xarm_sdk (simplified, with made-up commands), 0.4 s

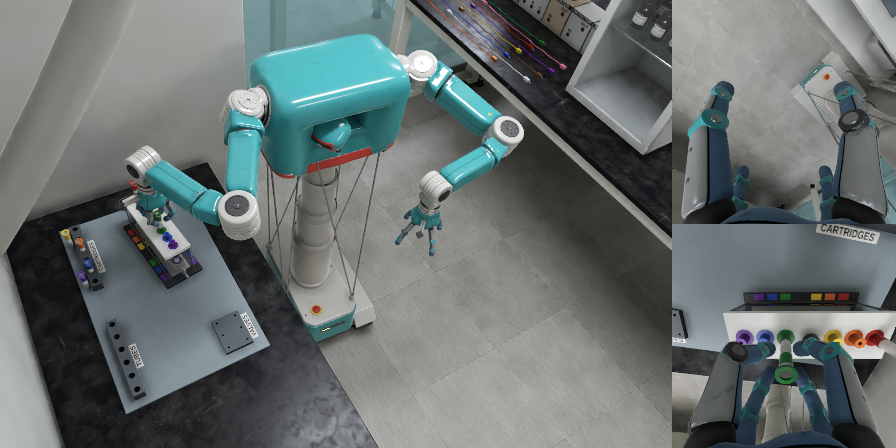R 93 -552 208, 1 1 -100, -85 53 0, 30, tips 0 -22 123, 22 0 123, 0 22 123, -20 0 123. L 394 138 152, 0 0 -100, 0 -100 0, 126, tips 0 73 123, 73 0 123, 0 -73 123, -73 0 123. Base. Camera 1141 -642 1483, -52 33 -79, 44 89 9
right.set_servo_cartesian([93.5, -552.4, 208.4, 179.9, 0.8, -121.9])
right.set_gripper_position(205)
right.move_thumb(0.0, -21.5, 123.2)
right.move_index(22.2, 0.0, 122.6)
right.move_middle(0.0, 22.3, 122.9)
right.move_ring(-20.0, 0.0, 122.6)
left.set_servo_cartesian([393.8, 138.4, 152.1, -179.9, 0.1, -0.1])
left.set_gripper_position(850)
left.move_thumb(0.0, 72.7, 123.1)
left.move_index(72.8, 0.0, 123.1)
left.move_middle(0.0, -72.8, 123.1)
left.move_ring(-72.8, 0.0, 123.1)
base.move(0.0, 0.0, 0.0)

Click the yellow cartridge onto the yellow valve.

right.set_servo_cartesian([94.0, -552.7, 222.6, 179.9, 0.8, -121.9])
right.set_gripper_position(224)
right.move_thumb(0.0, -23.7, 123.1)
right.move_index(23.2, 0.0, 123.2)
right.move_middle(0.0, 23.2, 123.0)
right.move_ring(-23.0, 0.0, 122.7)
left.set_servo_cartesian([393.5, 138.4, 152.0, -179.9, 0.1, -0.1])
base.move(-0.1, 0.0, 0.0)
